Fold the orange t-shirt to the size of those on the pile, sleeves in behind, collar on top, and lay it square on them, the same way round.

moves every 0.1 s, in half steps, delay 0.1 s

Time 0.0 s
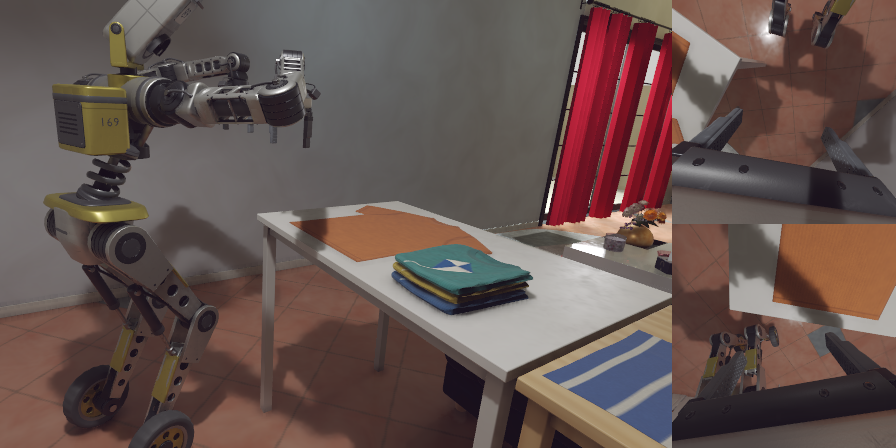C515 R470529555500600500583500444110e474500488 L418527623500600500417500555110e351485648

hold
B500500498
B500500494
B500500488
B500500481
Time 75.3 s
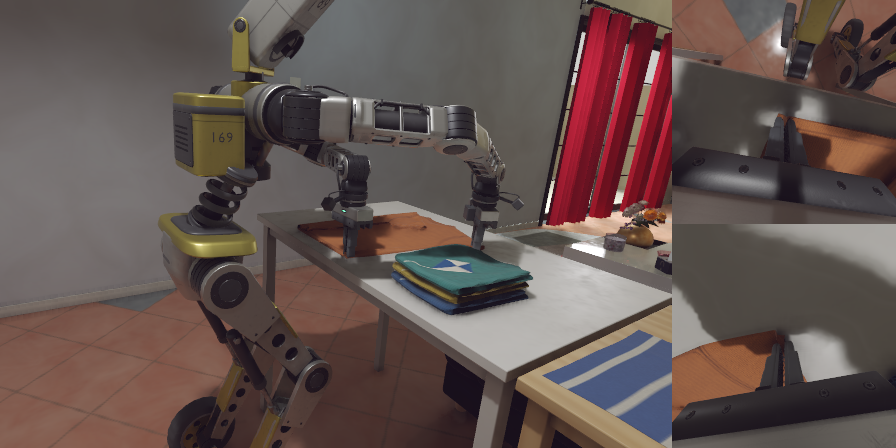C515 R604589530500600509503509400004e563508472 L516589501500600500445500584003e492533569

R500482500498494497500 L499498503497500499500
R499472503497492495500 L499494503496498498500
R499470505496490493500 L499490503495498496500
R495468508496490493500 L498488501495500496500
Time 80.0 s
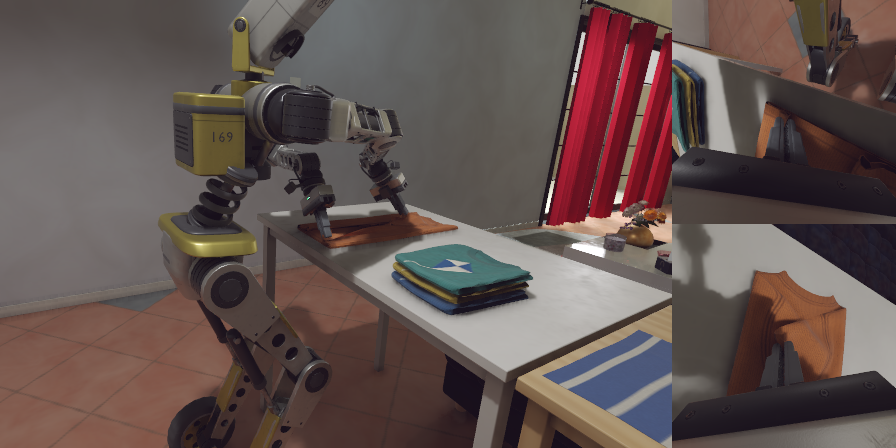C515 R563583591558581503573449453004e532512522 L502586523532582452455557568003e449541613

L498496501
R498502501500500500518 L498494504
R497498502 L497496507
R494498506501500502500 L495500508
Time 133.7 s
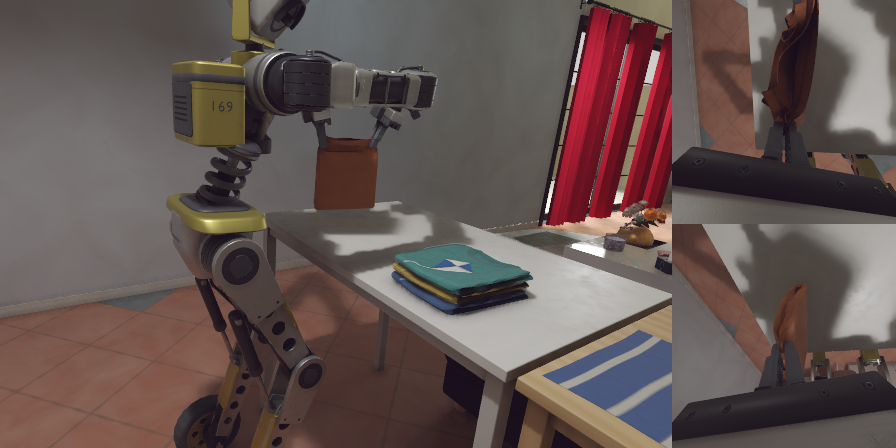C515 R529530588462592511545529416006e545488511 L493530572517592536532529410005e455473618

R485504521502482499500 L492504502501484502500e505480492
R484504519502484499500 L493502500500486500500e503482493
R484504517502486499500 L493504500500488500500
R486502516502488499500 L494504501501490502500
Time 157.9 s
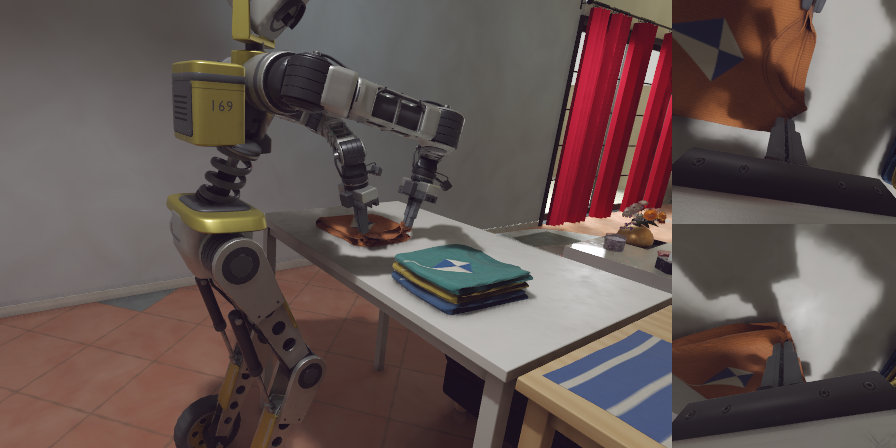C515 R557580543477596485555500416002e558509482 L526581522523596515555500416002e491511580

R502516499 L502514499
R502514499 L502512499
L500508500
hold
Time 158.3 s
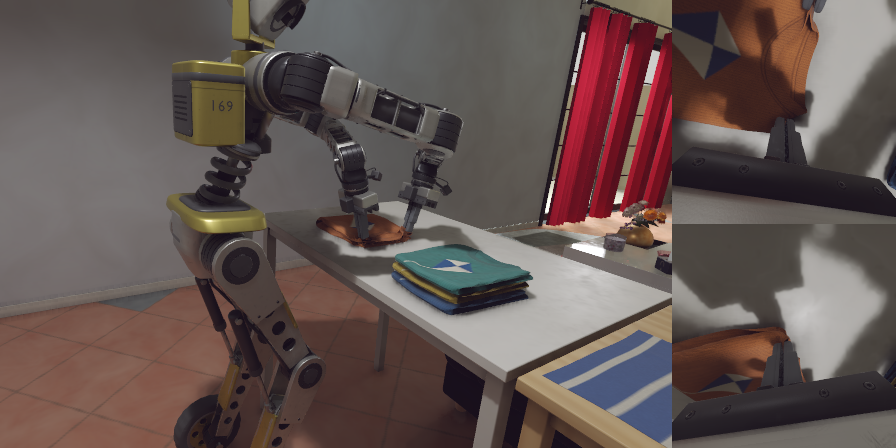C515 R558583542477596485555500417002e558510483 L526583522523596515555500416002e490512579

hold
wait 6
R502500496500500500511 L502500496500500500511
R505500492500500500520 L505500492500500500520
R505500490 L507500489
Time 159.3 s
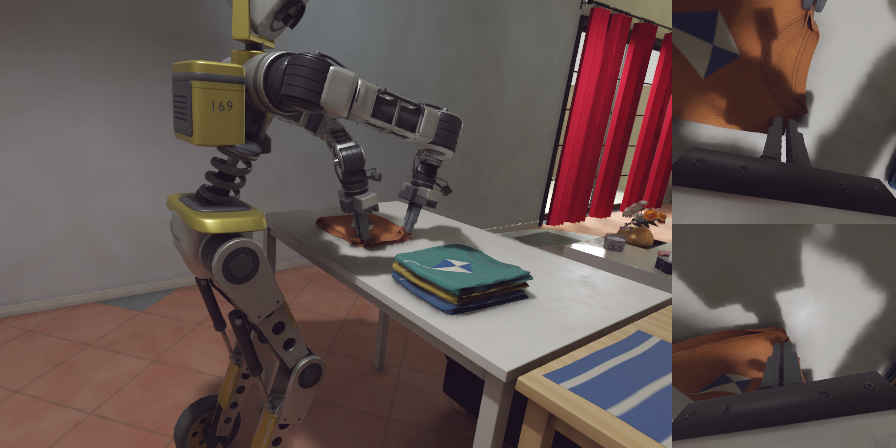C515 R558583542477596485555500416021e558510482 L526583521523596515555500416022e491512579

R507500489 L508500486
R510500485 L510498485
R511498484 L511498484
R511496484 L510498482
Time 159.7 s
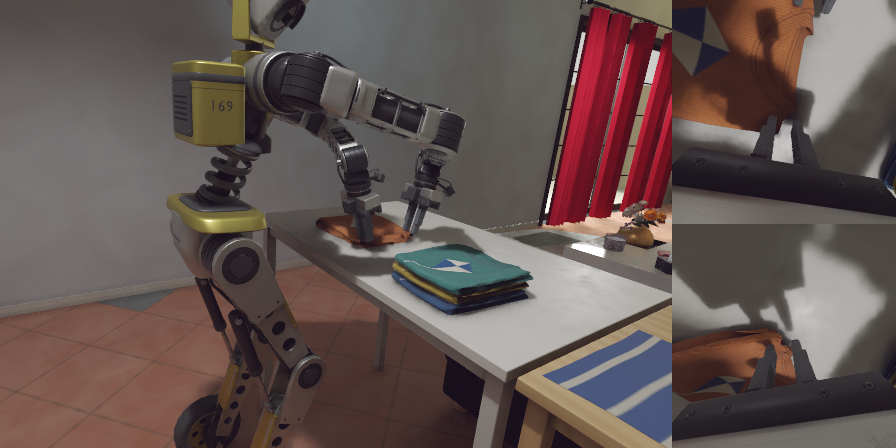C515 R560583539477596485555500416022e559510479 L528583518523596515555500416022e492513575

R511494484 L511494484
R511488484 L510488485
R508480486500500500508 L509480488500500500508
R505470490 L506470491e509478495
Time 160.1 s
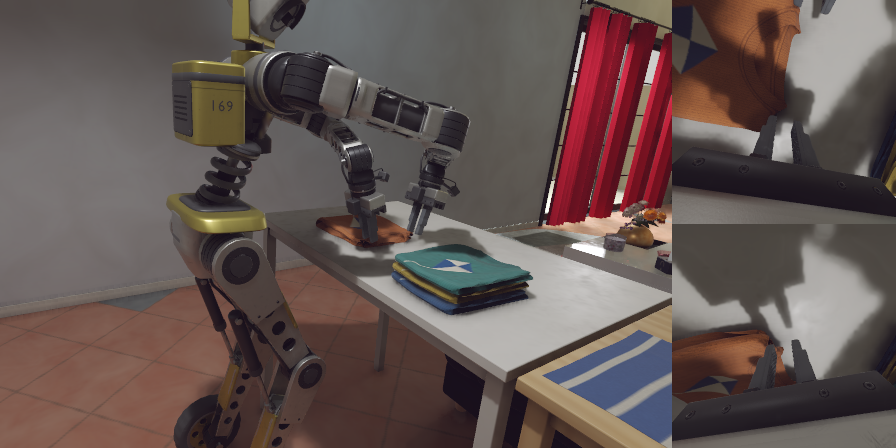C515 R562581535477596485555500416022e560508475 L530581515523596515555500416023e493512572

R502460496500500500510 L504460495500500500508
R501452502 L500452500
R497450507500500500506 L496450505500500500506
R492456510 L493456511
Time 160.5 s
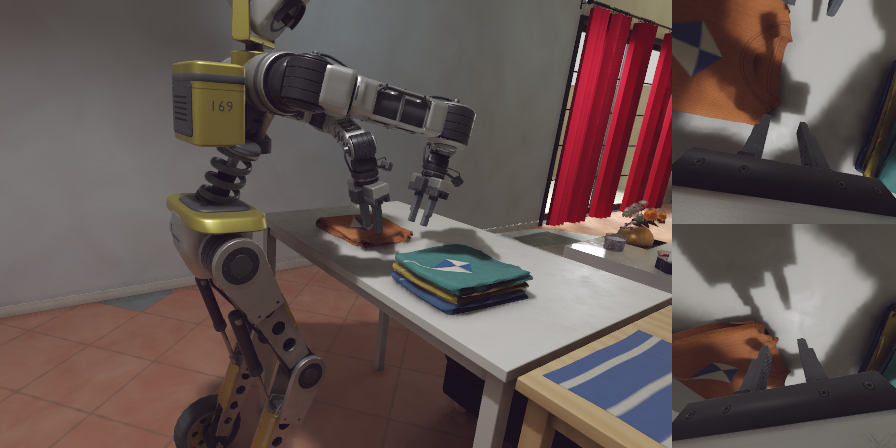C515 R562572535477596485555500416044e561504474 L531572514523596515555500416044e494506573

R491464512 L492466514
R494480509 L495480510
R498494504
hold
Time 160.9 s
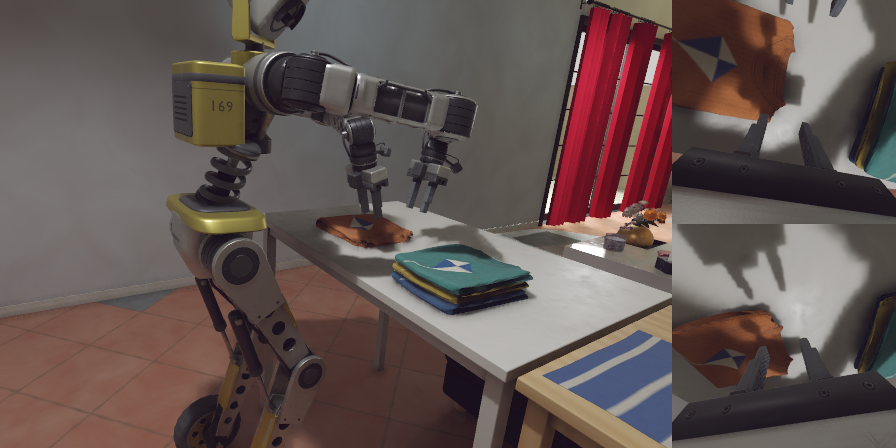C515 R561566537477596485555500416044e562502475 L529566517523596515555500416044e494503576

hold
R502498496501504502500 L492498507499504498500
R503498493501508502500 L485496514499508498500
R505496492503512501500 L482496520499510498500
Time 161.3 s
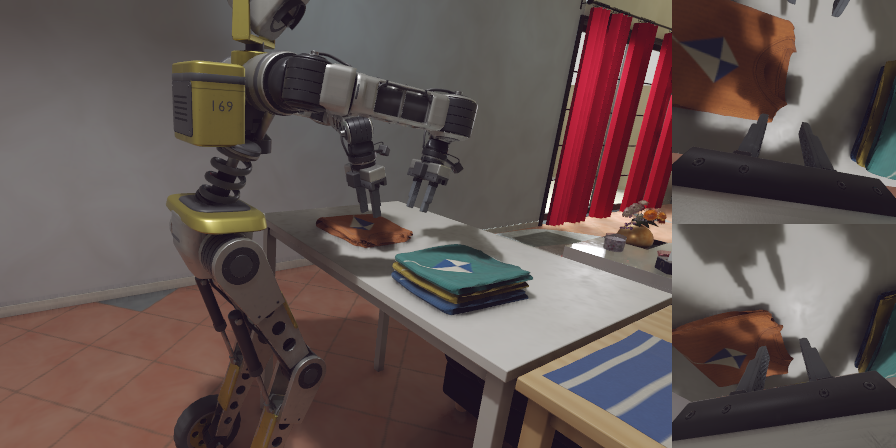C515 R561565536476596486552501415044e562502474 L528565518524596514552499415044e493503579

R506496491503514501500e504492479 L480496524497512499500
R509494488503514501500 L479496527498516501500
R506494487502516499500 L478496530497516502500
R508496486503518498500 L476496531497518502500
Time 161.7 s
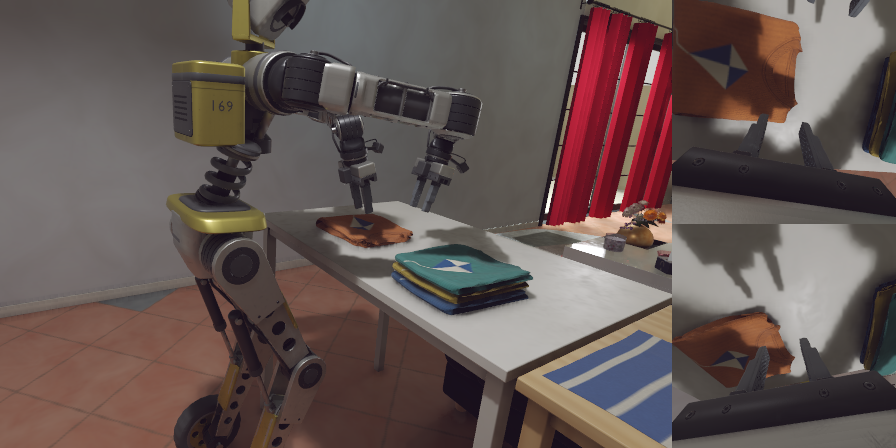C515 R563564534475596491543502410044e563500469 L523564524525596509543498410044e489502587

R508496486504518500500 L476496531496520500500
R508496483504520500500 L478498532497520502500
R508496483503522498500 L479498534497520502500
R508498483503522498500 L479498534497522502500
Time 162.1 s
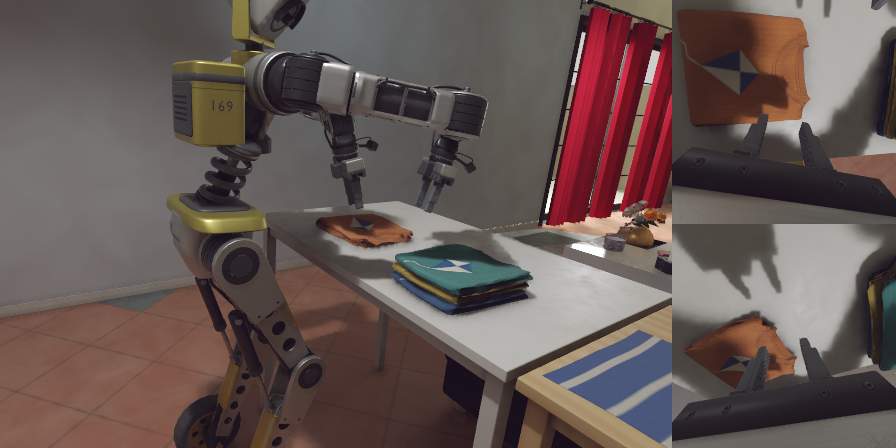C515 R565563530475597498528505404044e563500462 L518564531525597503529495404044e483500597

R506500480504524500500 L481500535497524502500
R501500474506524499500 L488500542495524503500
R496500467505524497500 L496500547493526504500
R489500462507526496500 L503500552491526505500
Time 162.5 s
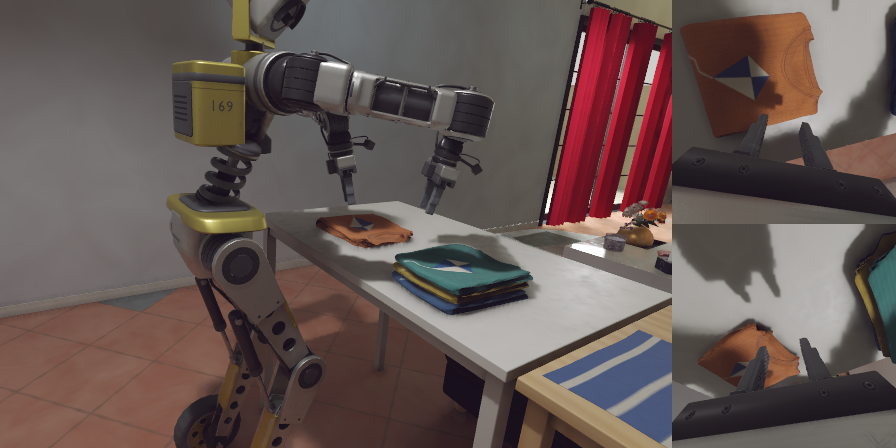C515 R565563525477597506511508401044e563500452 L516563540523597494510492401044e473499608

R485500460509526495500 L510500555491526505500
R481500458508526498500 L514500554493526504500
R479500461508526498500 L518500550493526504500
R476500468507524496500 L523500542493524504500
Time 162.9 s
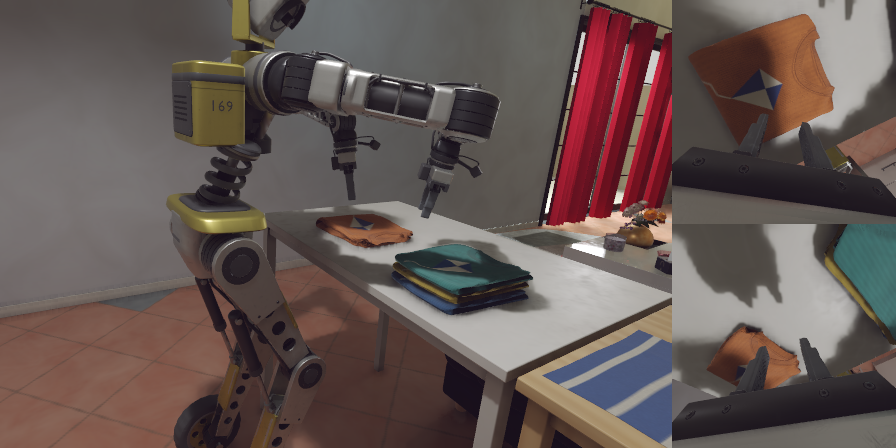C515 R561563516482597516491514401044e559499437 L518563551517597484491486401044e464498615

R476500472505522497500 L524500535495522503500
R475500478503520498500 L524500525497522502500
R476500484501518497500 L523500519499520503500
R479502489501516497500 L523502514499518503500
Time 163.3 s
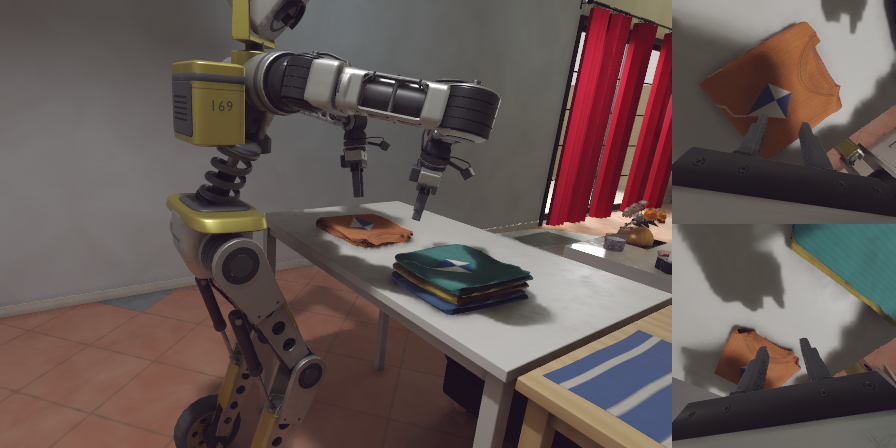C515 R556563511488597521476518405044e556499429 L524563558512597479476483404044e463498615

R480502491501514497500 L522502510498514501500
R487502494501510497500 L512500504498508501500
hold
L500500500
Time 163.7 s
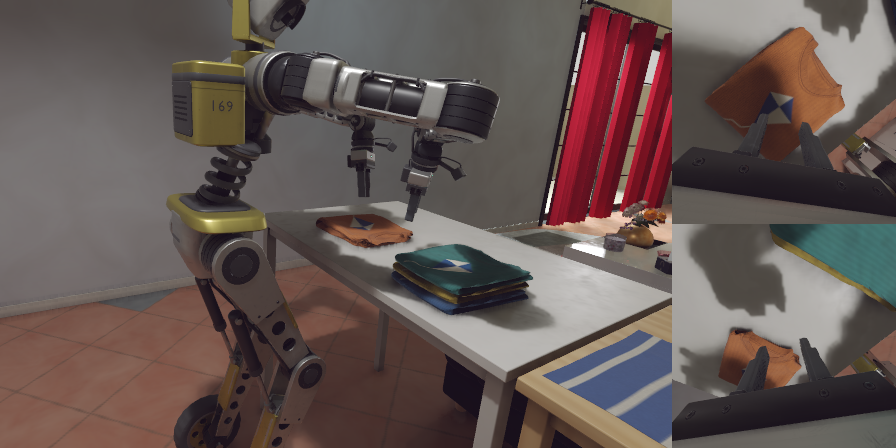C515 R553563510491597522469519407044e555498426 L527563559510597477470481407044e465498614

hold
R498500501 L503500501
R490500499499504498500 L509502504500506500500
R482502497501512497500 L518502506499512503500
R474504495500516496500 L524504509499516503500
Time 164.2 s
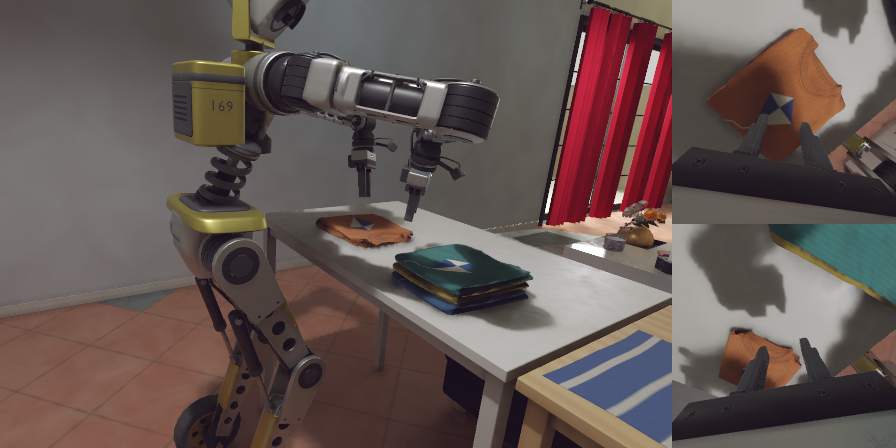C515 R551563510493597522467519407044e554499426 L528564559509597477467481408044e466499613

R469504495500518496500 L530506510498518504500
R464504498499520494500 L534506510497520502500
R461506501500522493500e505500509 L537506508497522502500
R457510503499524491500e510506520 L539508507498522501500
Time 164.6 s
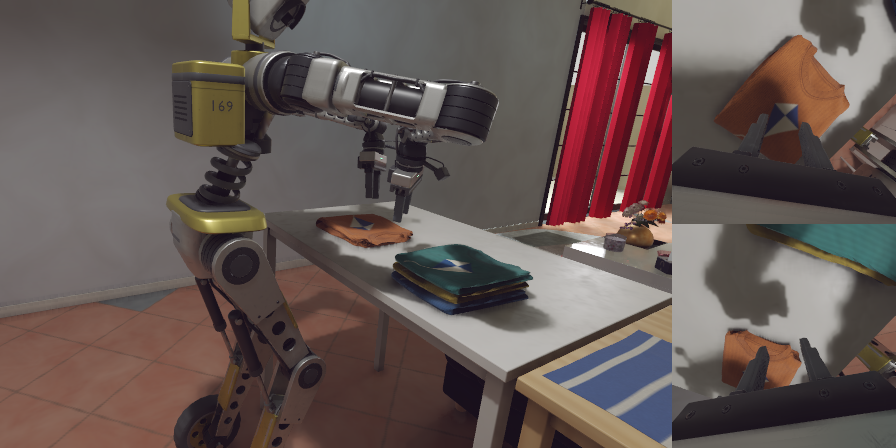C515 R544564509500597522455520413044e555499426 L535565561503597474454479414044e472500609

R456510505498524492500 L538510505498522501500
R459510509499524494500 L537510503500522500500
R462510511499522494500 L533510501500522500500
R464510515499522494500 L528510497502522499500
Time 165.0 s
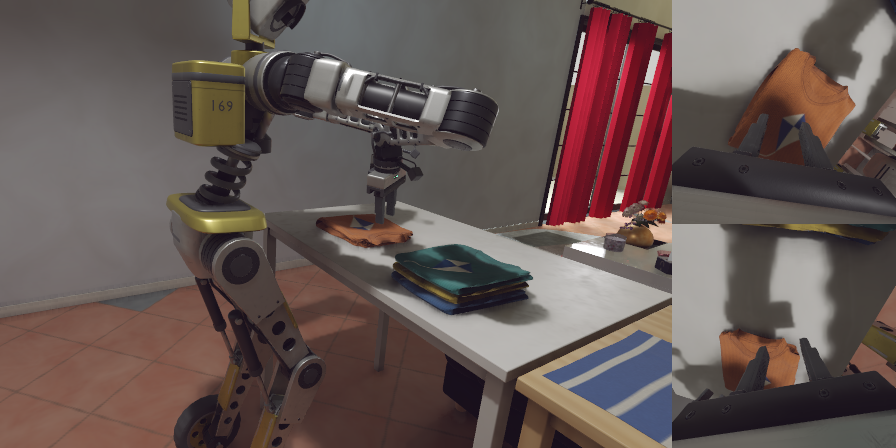C515 R535567511510597521441522422044e557504434 L543567562498596473441477423044e479502602

R465512516498522492500 L526512493501520497500
R468512520498520492500 L525512492501518497500
R467512522497518495500 L524512490502516499500
R468514524497518495500 L523514488503516498500
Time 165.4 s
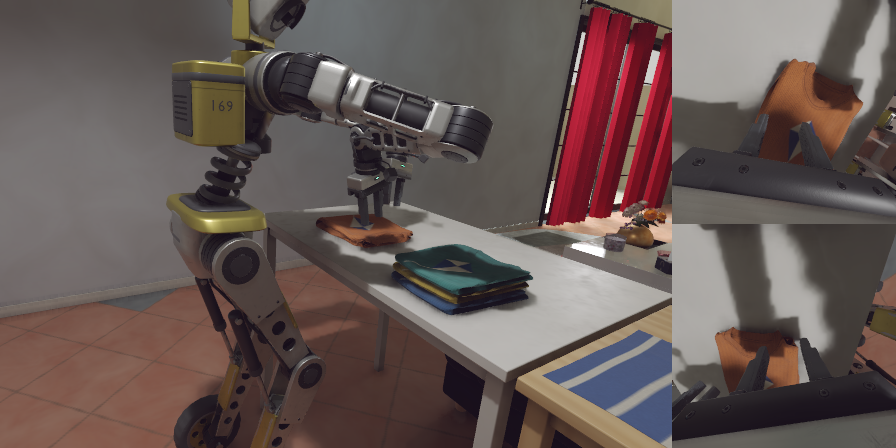C515 R528569514518597517431525432044e560511449 L549569561495597474430478432044e484504594

R469516526496518493500 L522516487503516498500
R472514527496516493500 L521514485502514499500
R472514527496514493500 L519514486502514499500
R476514526496512493500 L517514485503512501500
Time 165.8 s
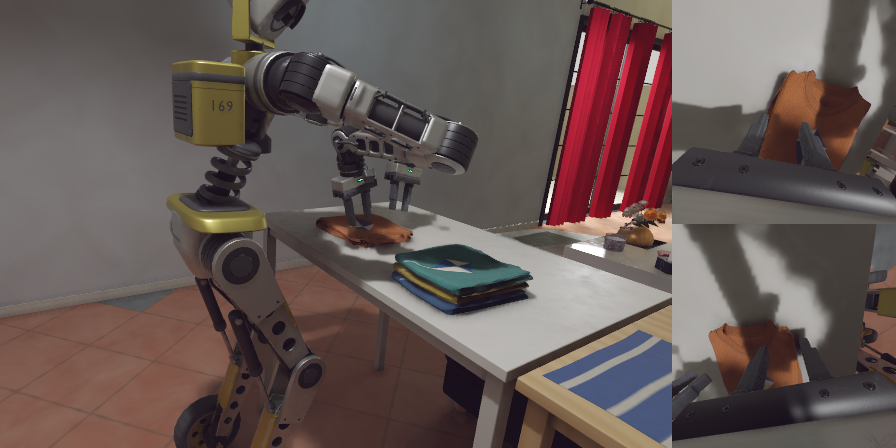C515 R521572520524596511424526440044e558518465 L554573558493597477422480441044e489505586

R478514525495510496500e488514561 L515514486503510501500
R481512523495508496500e492500556 L512512486502508499500
R486508520498508497500e492492549 L509510488502506499500
R491506512499504498500e497492530
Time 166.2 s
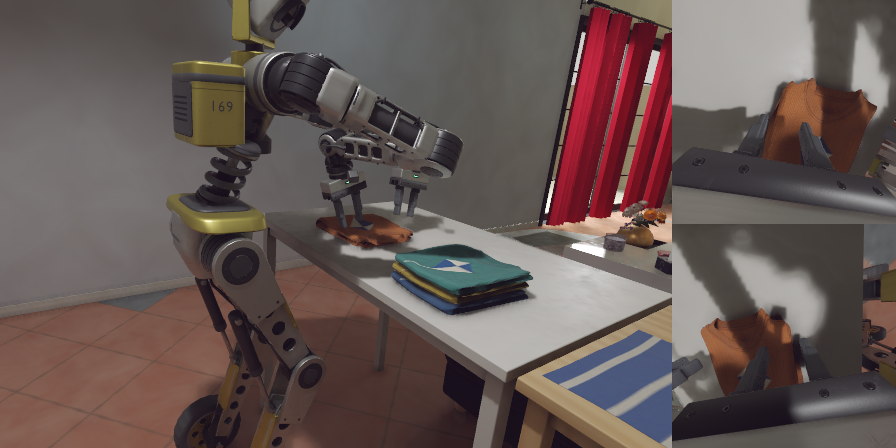C515 R517575526529596506421527445044e556519477 L557575555491597479418481446044e492507578

L503502498
hold
hold
R502506499 L499506498
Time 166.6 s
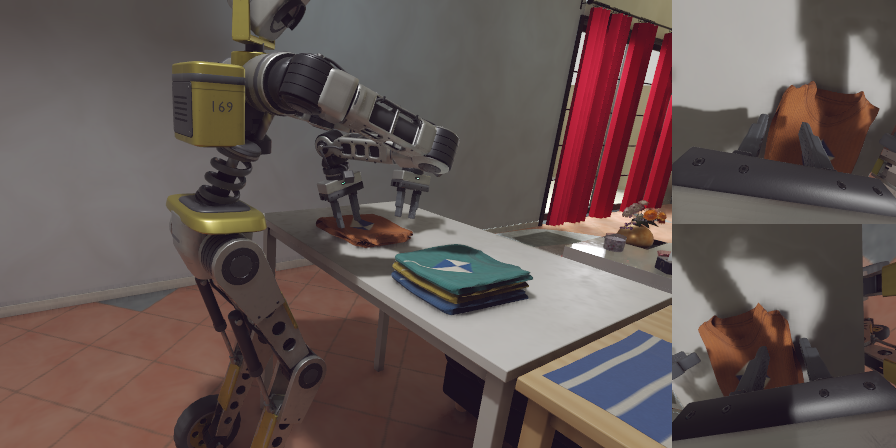C515 R516576527529595506421528446044e556519479 L557576554491597479417481447044e493507578

R504512500 L499512498
R505516501 L501516497
R504520502497500499500 L500520496498500501500
R504522500 L498522497
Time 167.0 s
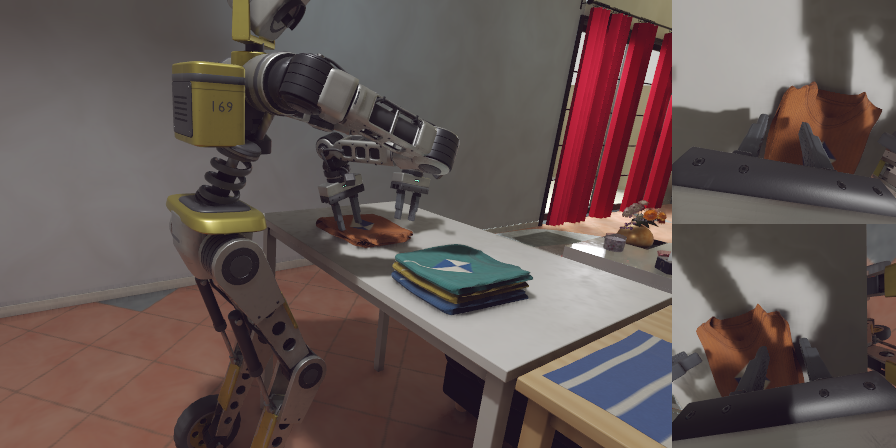C515 R517578527529595505421528446044e556520478 L557579554491597479417481447044e493509576

R505522501 L498522497
R507522500 L500522496
R505522501 L499522494498500501500
R505520501 L497522495
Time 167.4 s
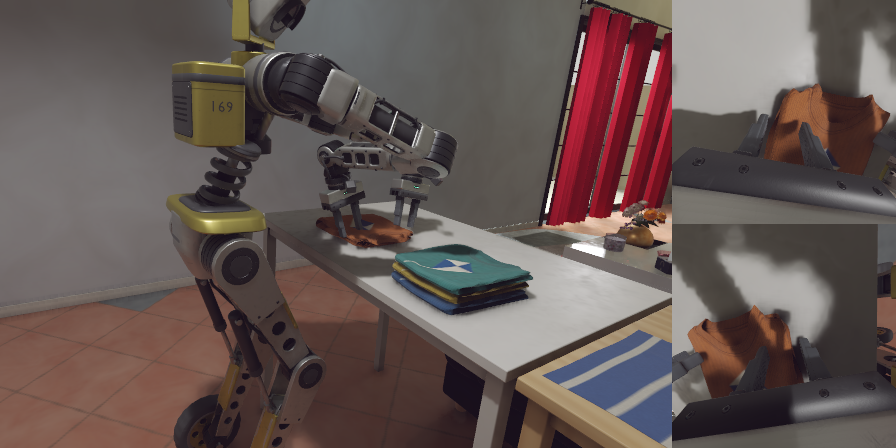C515 R518583527530595504421527446044e555521477 L557584553490597478418480447044e493511573

R505518501499500498500 L498520497498500501500
R504516500 L498516497
R503512501 L500512496
R503506501 L500508500
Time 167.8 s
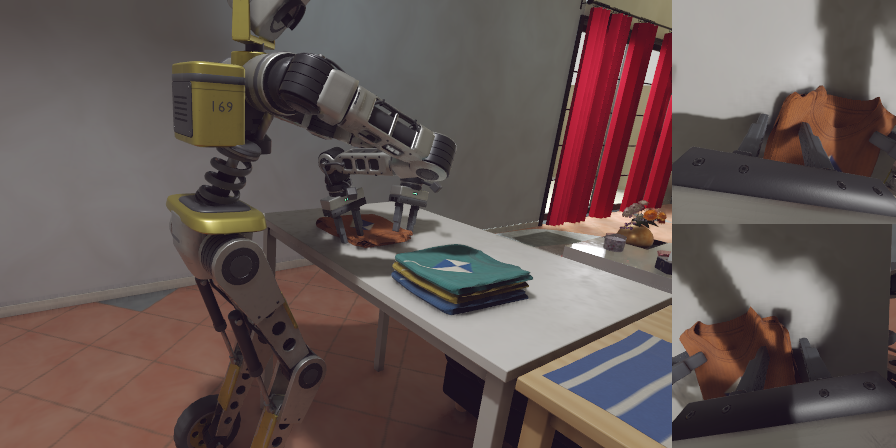C515 R519587527530595504421528445044e555523477 L556588552490597477418479447044e493513570

hold
L500502500
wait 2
R504502502 L497502499
R505504504500500500494 L495504496498500501494
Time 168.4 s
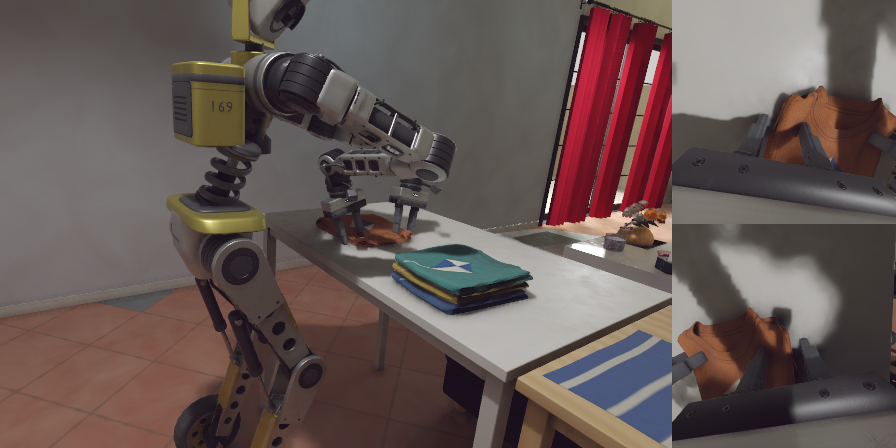C515 R519587527530595504421527445044e555522477 L556588552490597477418479447044e493513571

R508504505 L492504495
R508504505500500500494 L491504494498500501490
R510504505 L492504495
R508504505502502499494 L493504497500500500490
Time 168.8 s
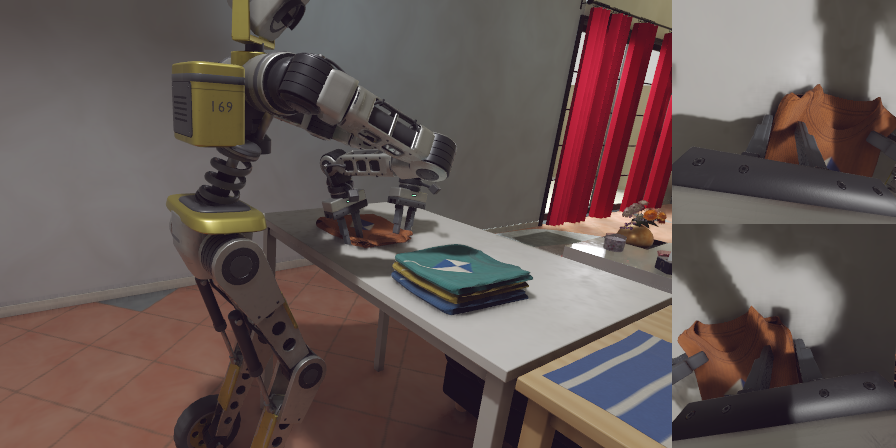C515 R520588528530595503421527445032e555522477 L555588551490597477418479447032e492514573

R510504505 L493504497500500500490
R507502503500500500492 L493502497500500500496
R509504506 L495502496
R506502506500500500494 L496502498500500500490
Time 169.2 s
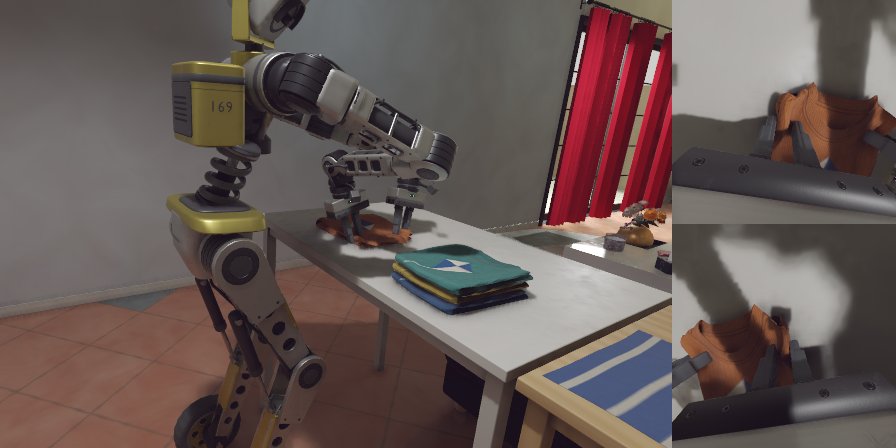C515 R522588529530595504421527446018e555522476 L554588550490597477418479447023e492514575

R504500502 L496500498
hold
hold
R502502499500500500494 L500502500500500500493
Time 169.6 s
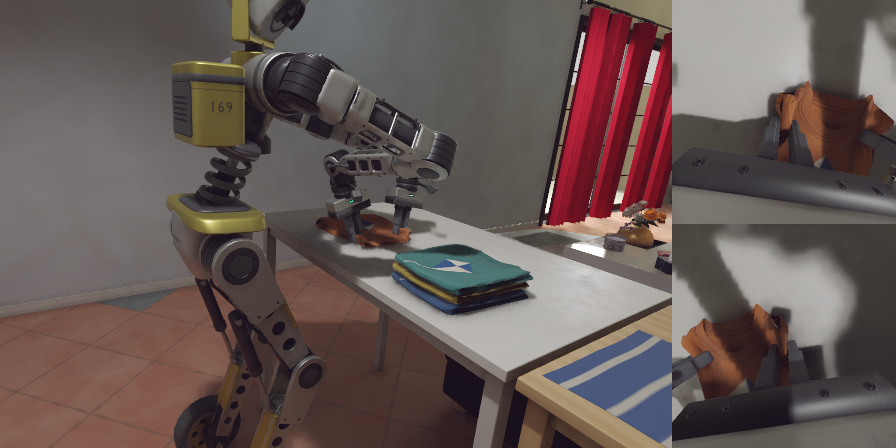C515 R522588529530595504421527446013e555522476 L553588550490597477418479447013e491514576

R502502499500500500494 L500502500500500500493
hold
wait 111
R499496498497500499500 L501496502497500499500
R499488498493500497500 L499488503496500498500
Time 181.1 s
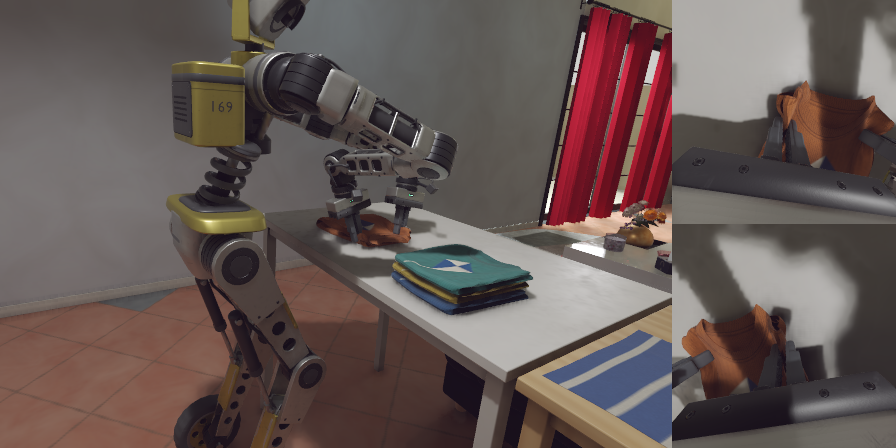C515 R522588529531595504421528446007e555521477 L553588550490597477418479448006e491514577

R498482501492500495500 L499480503494500494500
R498476501492500495500 L499476503491500494500
R498472501490500495500 L499472503490500495500
R498472501490500495500 L501470502490500495500
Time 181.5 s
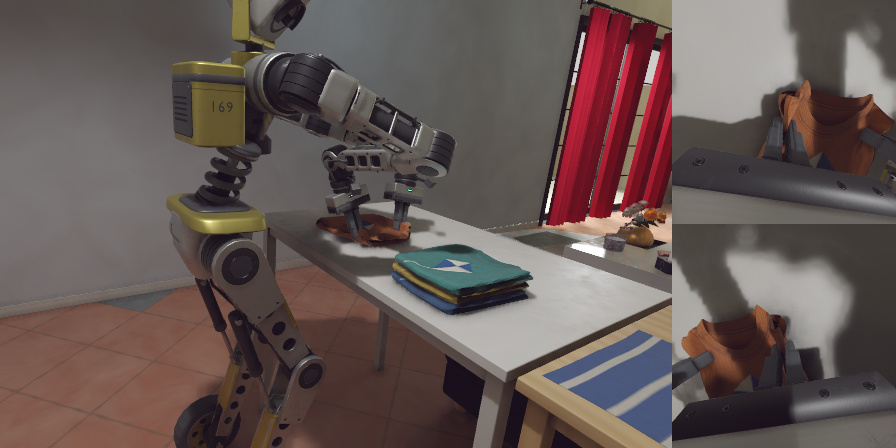C515 R522583529534594499422527444006e555520481 L553583550493596471417479449006e489512584

R497472502491500494500e498476532 L501470502491500494500
R498470501491500494500e501462537 L498470501491500494500
R498472501490500495500e500464535 L498472501491500494500
R498474501490500495500e497474530 L499476503492500495500
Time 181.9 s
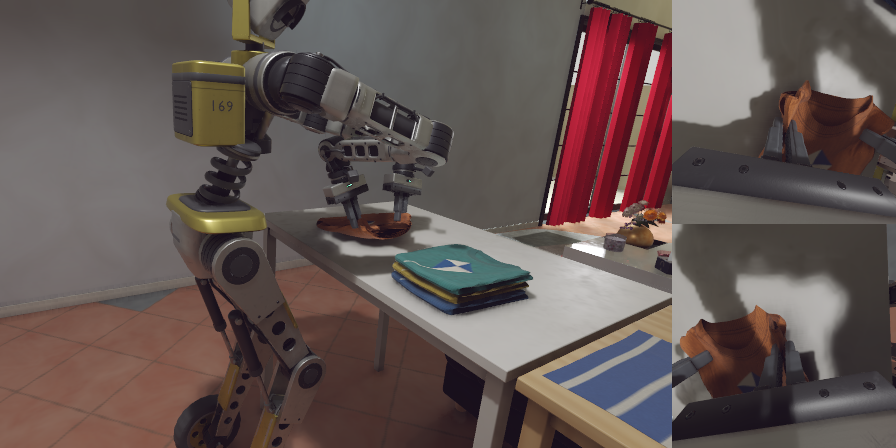C515 R522577530538592492423527442006e555513488 L553577550498594465416480450006e486510590

R498478501492500495500e497474525 L501478502493500497500
R500482500495500496500e498476520 L499482503493500497500
Re501486509 L500490500
R500498500 L500496500
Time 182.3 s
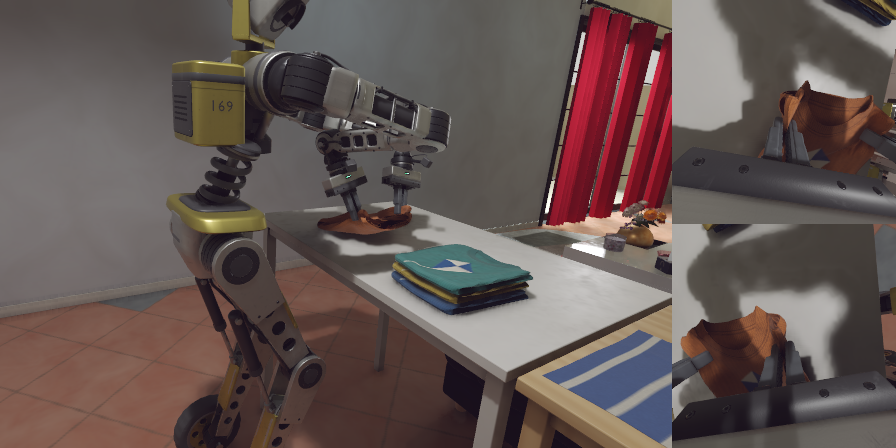C515 R522572530541590488424527441006e554509492 L553572551500592461415479451006e484509593

hold
hold
hold
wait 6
R498490501497500499500e497488511 L498492501496500498500
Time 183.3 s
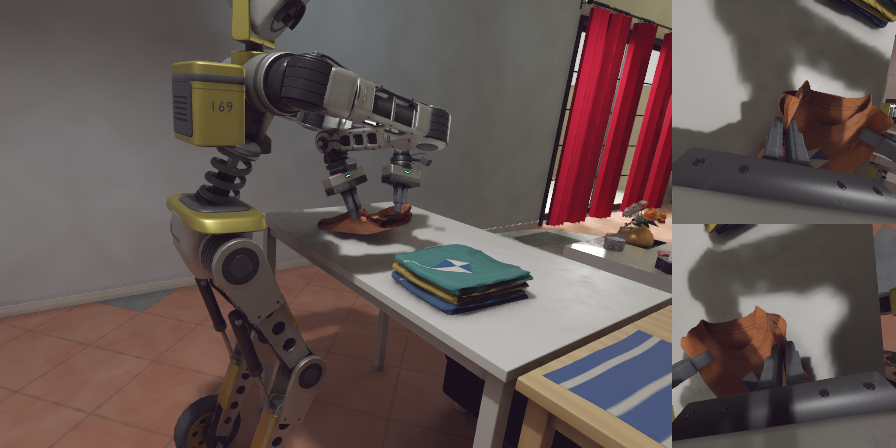C515 R522572530541590488424527441006e554509492 L553572551500592460415479451006e484509593

R497482502493500497500e497480518 L499482503495500496500
R498476504492500495500e494472525 L499476505495500496500
R498474504492500495500e494468525 L498474504493500497500
R498470504492500495500e494460525 L498470504492500495500
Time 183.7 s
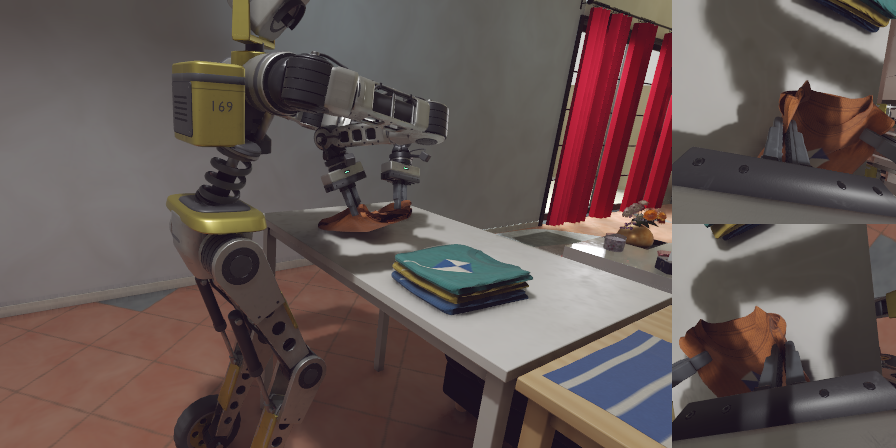C515 R521568531543589484424526440006e553503497 L552568551503590457415480452006e482508596

R496468505492500495500e492456526 L498466504491500494500
R497466507492500495500e489448528 L499466505492500495500
R497464507492500495500e488446526 L499464505492500495500
R497462507492500495500e484444524 L498462508492500495500e494496513
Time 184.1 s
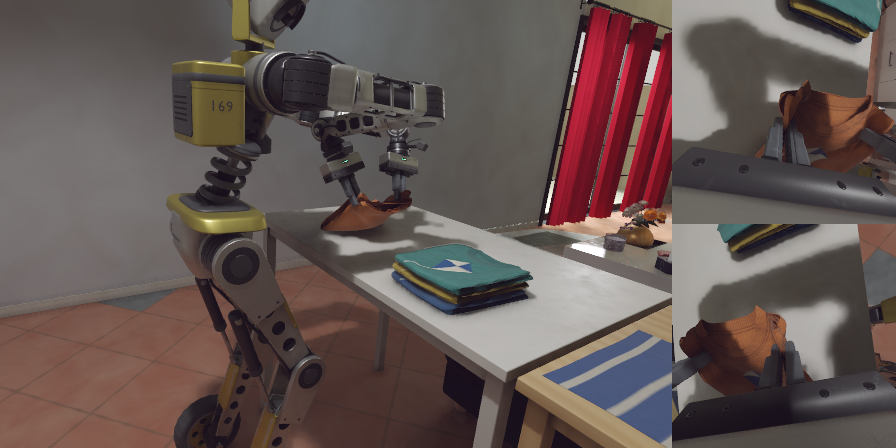C515 R521561532546586479425525438006e551492503 L552561552506588452414480453006e479506600

R497460507492500495500e483444522 L496462509492500495500e490484518
R497460507493500497500e481442519 L497460507492500495500
R497460507495500496500e482442513 L497460507495500496500
R498460508495500496500e479444512 L498460508496500498500
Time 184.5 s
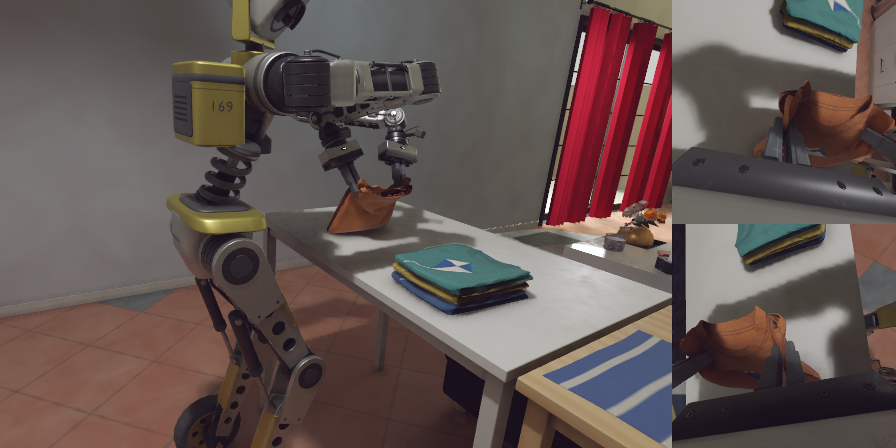C515 R520552533549583475426525437006e547480507 L551552554509585447413481454006e477503604

R498460508496500498500e477444509 L496462509495500499500
R498462508496498498500e476446507 L497462511496498498500
R498464508496498498500e475448506 L499462510496498498500
R500466507496498498500e476450503 L498464508496498498500
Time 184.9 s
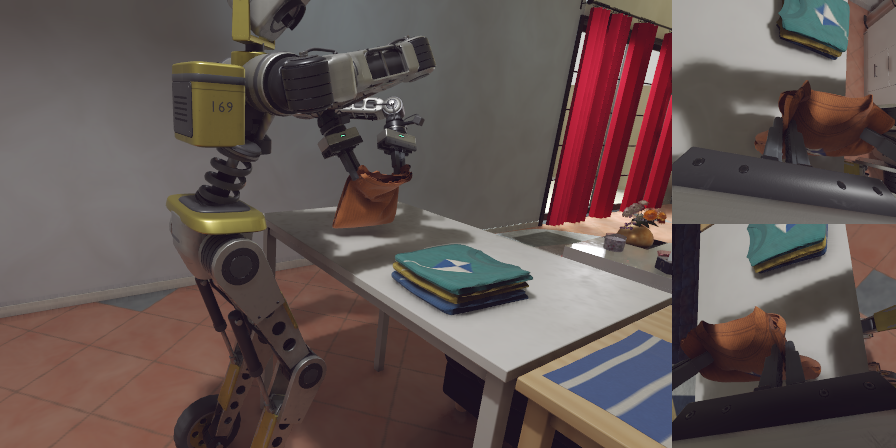C515 R520544535551581473427524436006e542468509 L551544556511583445413481454006e475500606

R500468507496498498500e477452500 L499468510496498498500
R500470507497498499500e483466499 L499470510
R499472505497498499500 L498474508499498498500
R500476504 L500478507
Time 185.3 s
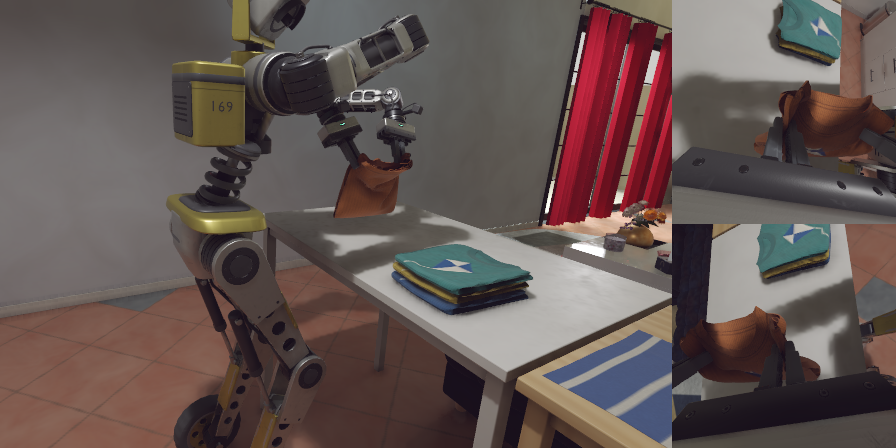C515 R520537537553580472429524434006e538460509 L550537558513581443414481453006e473497608

R500480504500498500500 L500480507
R502488503 L500488504
L501496502500498500500
R500500500 L500500500
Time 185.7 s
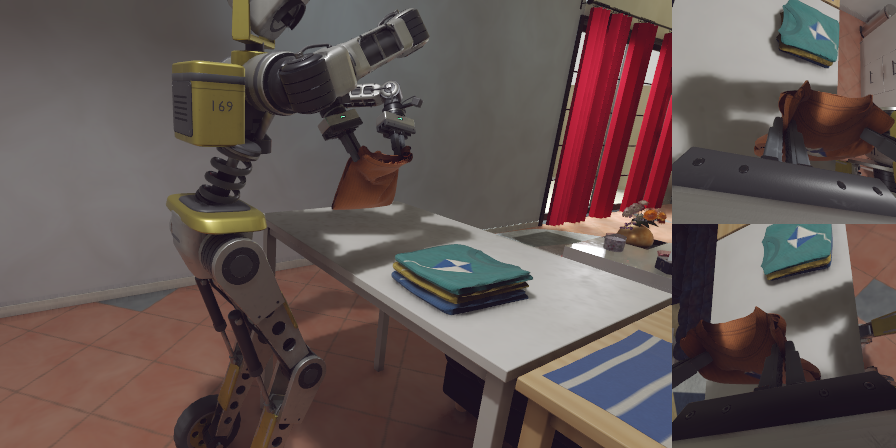C515 R520533537553580472429524433006e538459508 L550533559514581443414482452006e473496608

hold
hold
hold
hold
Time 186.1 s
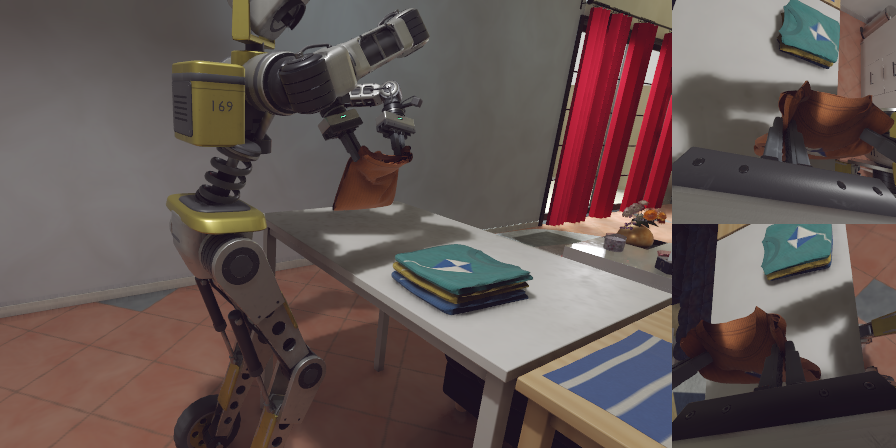C515 R520533537553580472429524433006e538459508 L550533559514581443414482452006e473496609

hold
hold
hold
hold
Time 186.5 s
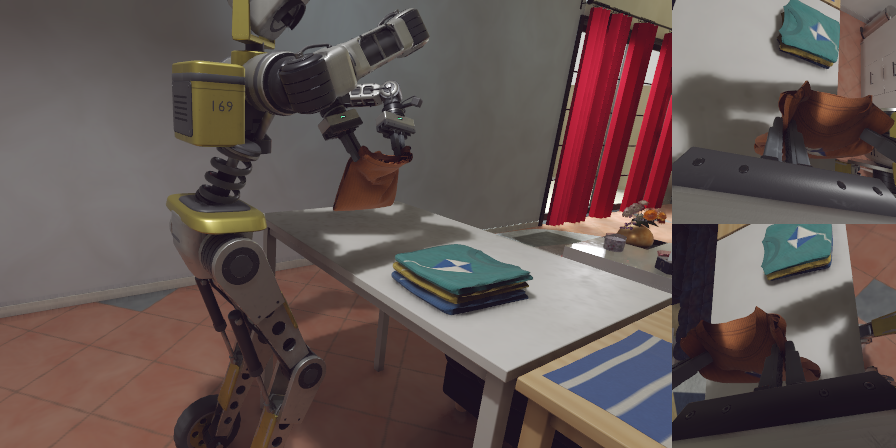C515 R520534537553580472429524433006e538459508 L550533559514581443414482452006e473496609

hold
hold
hold
hold
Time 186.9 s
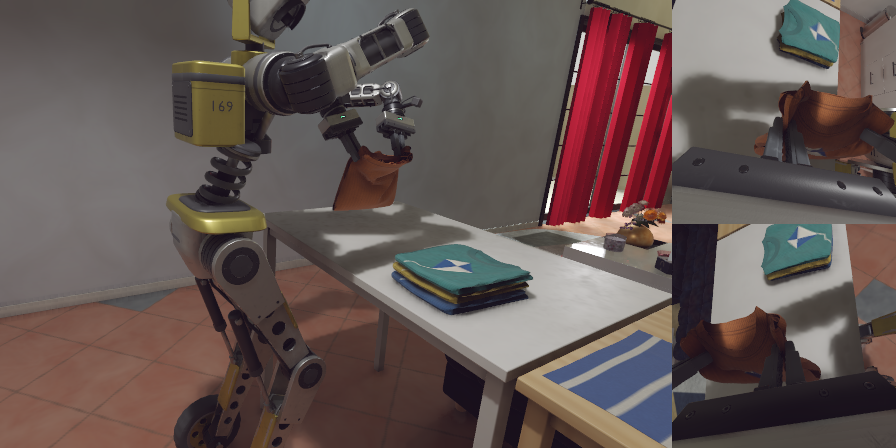C515 R520534537553580472429524433006e538459508 L550534559514581443414482452006e473496609

hold
hold
hold
R503496501499496498500 L500496504500496500500
R507494500499490498500 L499494510499492498500
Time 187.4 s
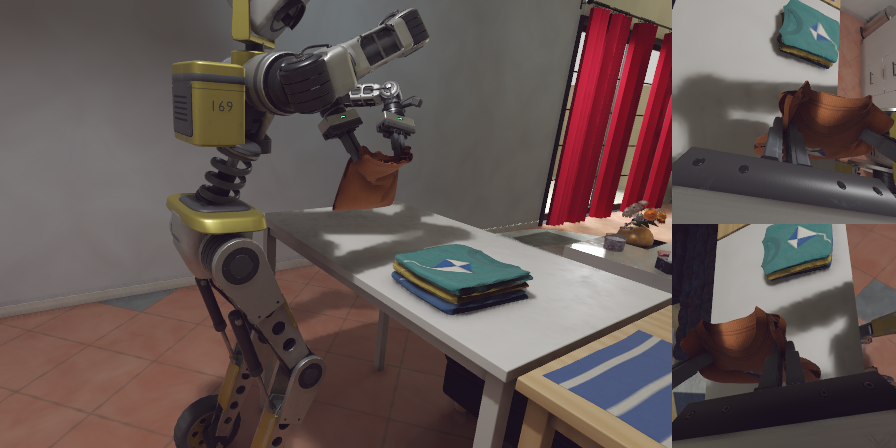C515 R520533537554580472430524433006e538459508 L550533559515581444415482451006e473496609

R509492499500488500500 L498492513499488498500
R509492499500486500500 L498492513498486501500
R511490498500486500500 L499490514498486501500
R511490498498484501500 L499490514499484498500
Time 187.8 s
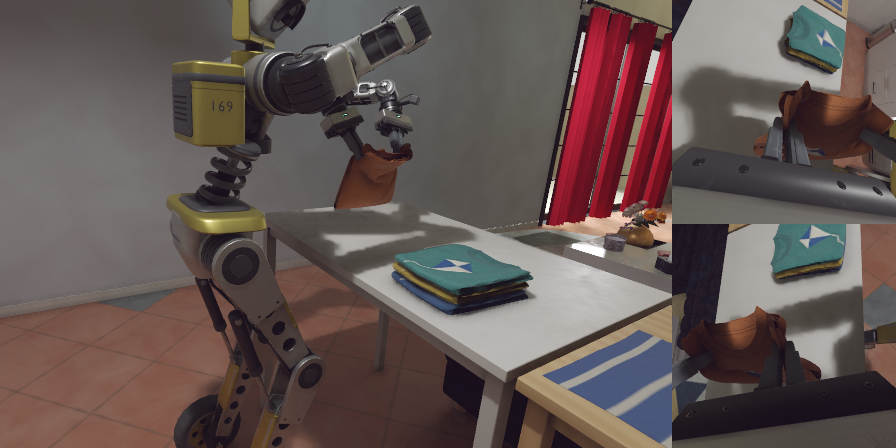C515 R522531537557579478437524426006e539457505 L550531562520581444420481443006e469496611

R512490500499482498500 L498490515499482498500
R513490499499482498500 L496490516500482500500
R513488499500482500500 L496488516500482500500
R514488501500480500500 L496490516500480500500
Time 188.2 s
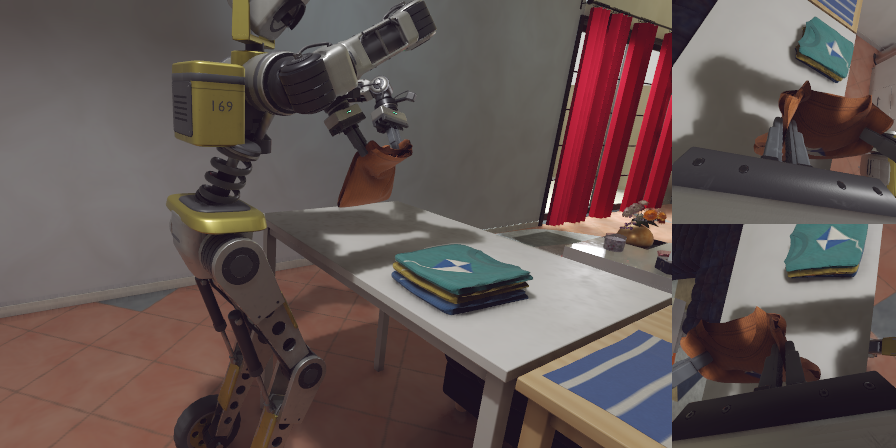C515 R525529537559579486448524418006e541455501 L549529566528580448428481433006e465494615

R514490501499480498500 L494490518500478500500
R513490499499480498500 L493490519500478500500
R514490501500478500500 L490490515499478498500
R514492501500476500500 L488492514500478500500
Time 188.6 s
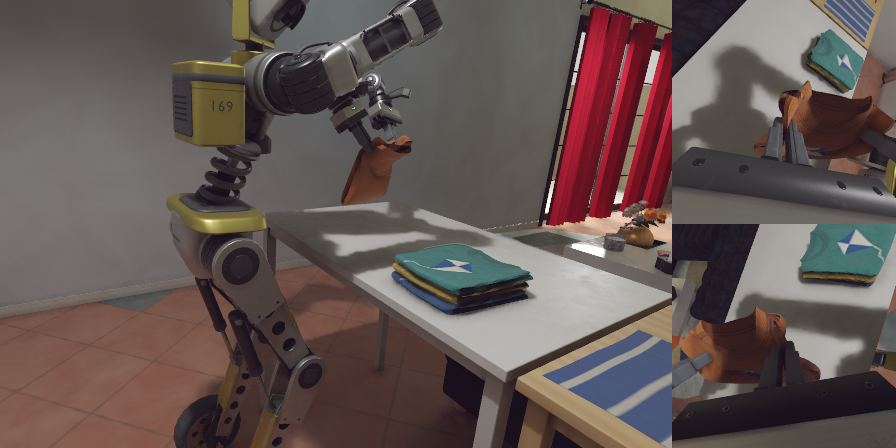C515 R528527537561579495462524411006e544453496 L547527569537580453440481422006e459493618

R513494499498476501500 L486492516500476500500
R513494499498476501500 L485492514500476500500
R513492499500476500500 L484494512500476500500
R513494499500476500500 L484494512500474500500
